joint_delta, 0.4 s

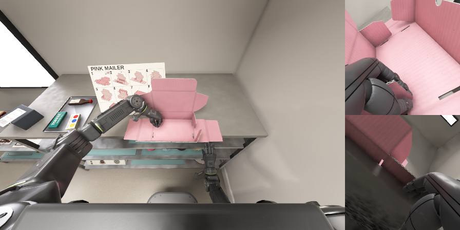R joints -15 4 -6 63 6 69 -2, 406 -192 791, 98 4 -18, 18 0 98, 81, tips 13 -10 103, 18 90 104, 3 90 105, -10 90 103, -23 85 87. L joints 48 31 -58 78 88 -70 -51, 500 93 874, -15 -1 -99, -9 100 0, 0, tips 12 -32 103, 18 -42 104, 2 -40 103, -10 -38 101, -23 -44 91. Torso joints 787. Base. Head 0 52. Camera 124 1 1451, 62 0 -78, 0 -100 0

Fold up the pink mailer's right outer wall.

R470571470627503400548500t501500500m500500500r500500500l499502499 L497490497476506496491500t506467480i498517490m503506497r500502499l500500500 B500500500
